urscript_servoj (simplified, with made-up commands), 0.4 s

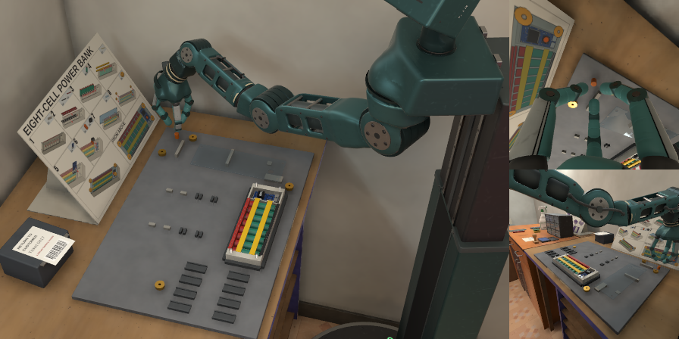R joints 46 60 44 20 -69 150, 547 -434 69, 0 0 -100, -96 29 0, 23, tips 0 -20 153, 17 10 152, -17 10 153. Torso joints 656. Base. Camera 376 1035 1267, -2 -73 -68, -100 3 0
servoj([0.8050, 1.0464, 0.7719, 0.3487, -1.2073, 2.6105])
rq_move(216)
set_thumb([0.000, -0.020, 0.153])
set_index([0.017, 0.010, 0.152])
set_middle([-0.017, 0.010, 0.153])
set_torso([0.656])
set_base([0.000, 0.000, 0.0000])

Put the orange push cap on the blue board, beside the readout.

servoj([0.8056, 1.0452, 0.7395, 0.3536, -1.1765, 2.5975])
rq_move(215)
set_index([0.017, 0.010, 0.153])
set_middle([-0.017, 0.010, 0.152])
